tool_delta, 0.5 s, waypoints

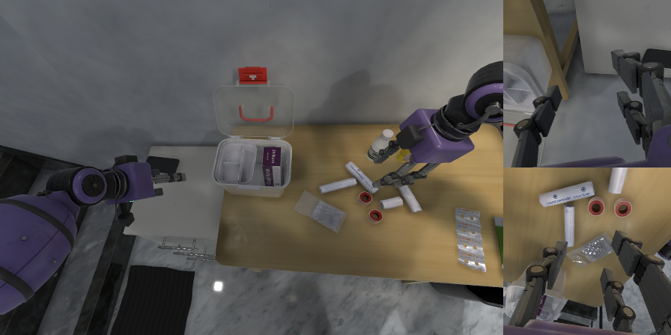R 260 536 264, -27 96 0, 10 3 -99, 53. L -297 570 282, 21 87 45, -97 25 -2, 71. Camera 723, -10 88 47, 99 11 0

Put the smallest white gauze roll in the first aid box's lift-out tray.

R585530551495527492494 L500500500500500500500
